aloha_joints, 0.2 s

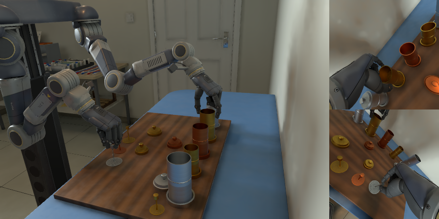R joints -45 1 48 127 7 -91 -10, 402 -185 81, 0 0 -100, 99 17 0, 2, tips 15 35 124, 16 59 125, 6 43 74, -10 40 65, -22 39 59. L joints -28 55 31 63 -14 -76 -20, 661 49 123, 0 0 -100, -94 35 0, 39, tips 15 -10 124, 15 -84 125, 7 -44 68, -10 -41 61, -22 -40 55. Torso joints 570. Base. Camera 815 -765 458, -34 87 -36, 94 35 -5
[-0.494, 0.966, 0.538, 1.092, -0.245, -1.334, -0.357, 0.41, 0.015, -0.010, 0.124, 0.015, -0.084, 0.125, 0.007, -0.044, 0.068, -0.010, -0.041, 0.061, -0.022, -0.040, 0.055, -0.784, 0.022, 0.835, 2.211, 0.119, -1.589, -0.182, 0.02, 0.015, 0.035, 0.124, 0.016, 0.059, 0.125, 0.006, 0.043, 0.074, -0.010, 0.040, 0.065, -0.022, 0.039, 0.059, 0.570, 0.000, 0.000, 0.000]

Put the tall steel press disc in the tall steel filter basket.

[-0.498, 0.994, 0.526, 1.115, -0.256, -1.384, -0.349, 0.45, 0.015, -0.007, 0.124, 0.015, -0.087, 0.125, 0.007, -0.044, 0.072, -0.010, -0.041, 0.063, -0.022, -0.040, 0.057, -0.784, 0.025, 0.835, 2.213, 0.118, -1.592, -0.183, 0.00, 0.016, 0.039, 0.123, 0.017, 0.056, 0.124, 0.006, 0.043, 0.071, -0.010, 0.040, 0.063, -0.021, 0.039, 0.057, 0.570, 0.000, 0.000, 0.000]
